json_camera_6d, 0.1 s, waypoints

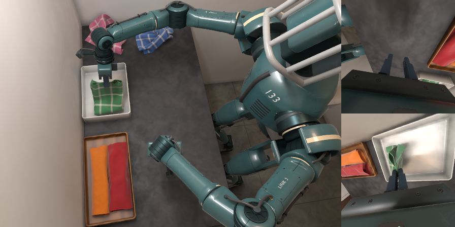R -256 -121 1055, -12 63 77, -18 -77 61, 4. L -11 130 953, 6 15 99, -100 2 6, 30. Camera 1063, 6 -42 -91
{"right": {"position": [-0.256, -0.121, 1.055], "rotation": [-0.977, 0.064, -0.203, -0.177, -0.772, 0.610], "gripper": 0.004}, "left": {"position": [-0.011, 0.130, 0.953], "rotation": [0.014, 0.989, -0.147, -0.998, 0.023, 0.061], "gripper": 0.030}}

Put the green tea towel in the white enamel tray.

{"right": {"position": [-0.258, -0.127, 1.065], "rotation": [-0.977, 0.062, -0.204, -0.175, -0.781, 0.600], "gripper": 0.000}, "left": {"position": [-0.011, 0.130, 0.953], "rotation": [0.014, 0.989, -0.147, -0.998, 0.023, 0.061], "gripper": 0.030}}
